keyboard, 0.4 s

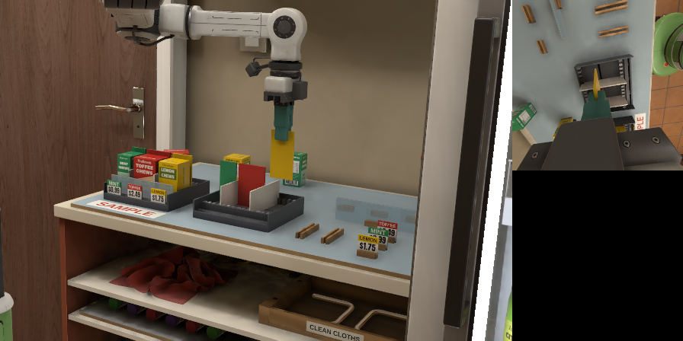R 66 241 1432, 1 100 1, -49 1 -87, 3. Base. Camera 436, 1 22 98, 100 -4 0

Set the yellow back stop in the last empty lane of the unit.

> a5 f4 s2 x3
